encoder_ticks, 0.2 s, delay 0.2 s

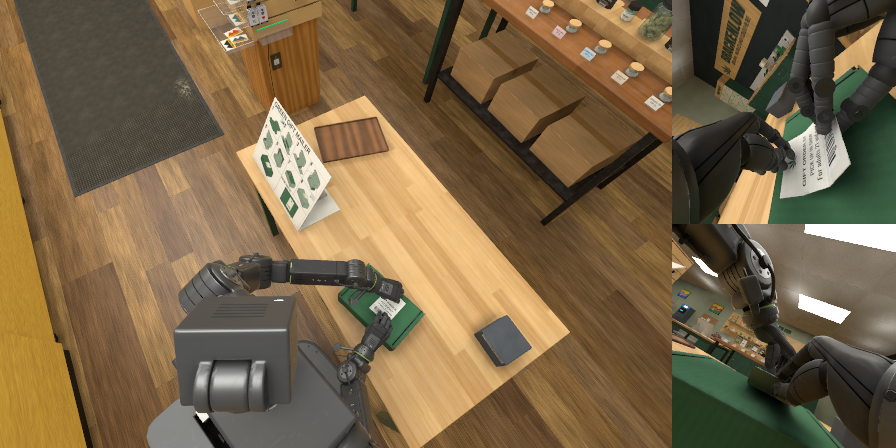R joints -9 20 -53 90 -112 -47 135, 388 -22 108, 78 30 -54, 57 -2 82, 0, tips 13 32 104, 17 43 106, 3 45 105, -10 44 101, -23 42 91. L joints 17 21 -49 90 -137 34 148, 465 -17 89, 26 -18 -95, -40 87 -28, 0, tips 11 -52 98, 18 -44 104, 3 -37 103, -11 -42 102, -23 -44 92. Torso joints 911. Base. Camera 119 -78 1219, 31 31 -90, 73 -69 1
1946,2276,1442,3071,771,1513,3582,0,13,32,104,17,43,106,3,45,105,-10,44,101,-23,42,91,2244,2285,1495,3070,495,2439,3731,0,11,-52,98,18,-44,104,3,-37,103,-11,-42,102,-23,-44,92,911,0,0,2048

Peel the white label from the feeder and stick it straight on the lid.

1946,2276,1443,3072,771,1513,3581,28,13,15,103,17,58,105,3,57,105,-10,54,101,-24,58,92,2243,2284,1494,3068,493,2440,3730,1,13,-52,99,18,-37,102,4,-37,103,-11,-42,102,-23,-44,92,911,0,0,2048
